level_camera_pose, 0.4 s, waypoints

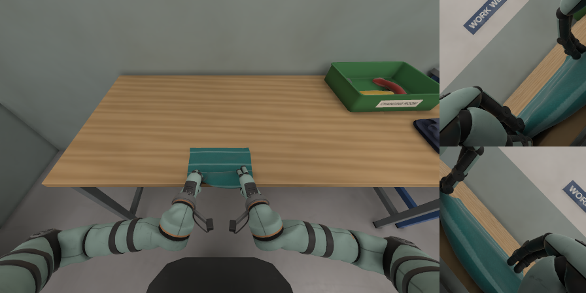R 74 528 264, -8 84 54, -13 -55 83, 48, tips 13 9 104, 18 70 105, 4 69 105. L -69 517 264, 7 84 55, -11 55 -83, 0, tips 15 -29 106, 22 -40 105, 4 -42 106. Base. Head 0 43. Camera 541, 0 78 62, 100 0 0
R518632316492584554487445583048t500500500i500500500m500500500 L483629316507584555489555417000t500500500i500500500m500500500 B500500500 E500500

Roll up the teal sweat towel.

R518630318492584554487445583048 L483629316507584554489554417000t499480493i495509496m500506497
